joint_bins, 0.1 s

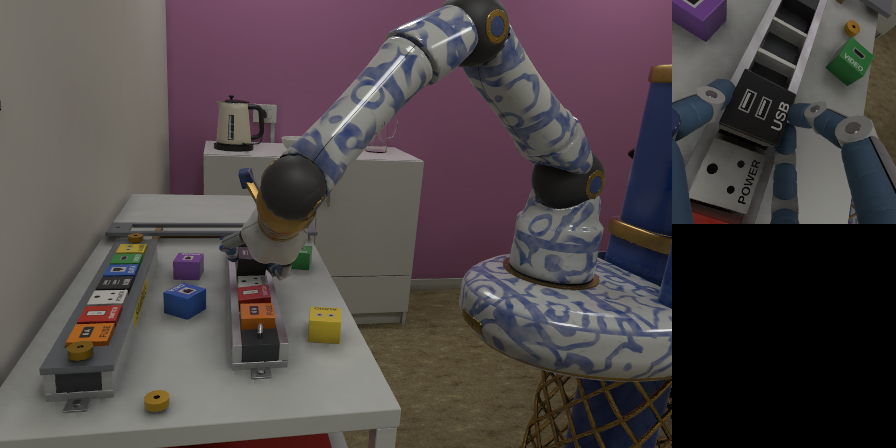R joints -15 45 4 89 127 -77 51, 559 -44 931, -1 -79 -62, -99 7 -8, 32, tips 0 -49 148, 9 6 147, -9 7 147. Torso joints 510. Base. Camera 679 726 1214, -28 -92 -28, -96 27 6

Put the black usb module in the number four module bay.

128 129 128 128 128 128 129 30 128 128 128 128 128 128 128 128 128 128 128 128 128
